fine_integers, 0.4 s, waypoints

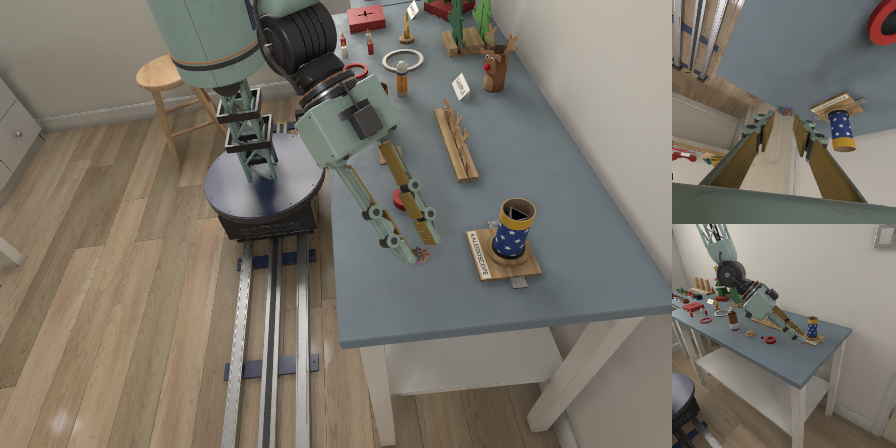R 456 -889 106, 40 -56 -72, 81 58 -1, 39. Base. Camera 389 -1290 628, -7 65 -75, 99 -4 -14
45603,-88862,10552,11098,21626,-4538,3851,0,0,0

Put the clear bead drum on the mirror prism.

55368,-86774,15999,9685,21402,-4420,3567,1,-11,-1
